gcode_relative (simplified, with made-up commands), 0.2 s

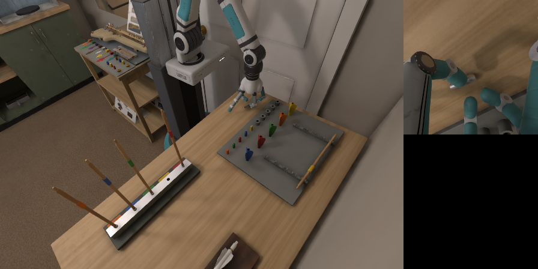R 445 -9 20, -1 0 -100, 100 -6 -1, 26, tips 0 -21 132, 110 -36 132, 12 16 133, -12 17 133, -111 -36 131. Base. Camera 837 -693 718, -49 42 -76, 74 66 -11

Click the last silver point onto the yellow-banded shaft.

G91 G1 X-0.2 Y-8.2 Z2.2 A0.0 B0.0 C0.0 S25.4
M100 (little) -1.0 -0.9 -1.2
